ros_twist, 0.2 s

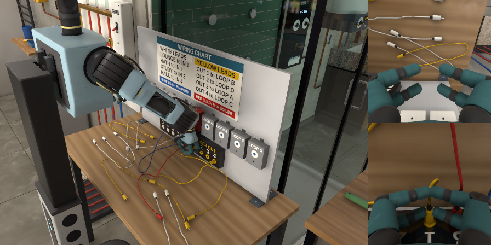R 472 -93 62, 2 0 -100, 1 100 0, 0, tips 19 -4 108, 19 6 108, -19 11 107, -19 -12 108. L 353 338 203, 3 0 -100, 0 100 0, 24, tips 19 20 109, 19 -20 109, -19 -20 109, -19 20 109. Base. Camera -283 -987 884, 55 68 -49, 78 -63 1

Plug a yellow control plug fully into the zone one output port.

right_twist: {linear: {x: 0.000, y: 0.000, z: 0.000}, angular: {x: 0.00, y: 0.00, z: 0.00}}
right_gripper: {position: 0.000}
right_thumb: {thumb_x: 0.000, thumb_y: -0.036, thumb_z: 0.024}
right_index: {index_x: 0.000, index_y: 0.039, index_z: 0.036}
right_middle: {middle_x: 0.000, middle_y: 0.032, middle_z: 0.032}
right_ring: {ring_x: 0.000, ring_y: -0.031, ring_z: 0.031}
left_twist: {linear: {x: 0.000, y: 0.000, z: 0.000}, angular: {x: 0.00, y: 0.00, z: 0.00}}
left_gripper: {position: 0.024}
left_thumb: {thumb_x: 0.000, thumb_y: 0.000, thumb_z: 0.000}
left_index: {index_x: 0.000, index_y: 0.000, index_z: 0.000}
left_middle: {middle_x: 0.000, middle_y: 0.000, middle_z: 0.000}
left_ring: {ring_x: 0.000, ring_y: 0.000, ring_z: 0.000}
cmd_vel: {linear: {x: 0.000, y: 0.000}, angular: {z: 0.00}}
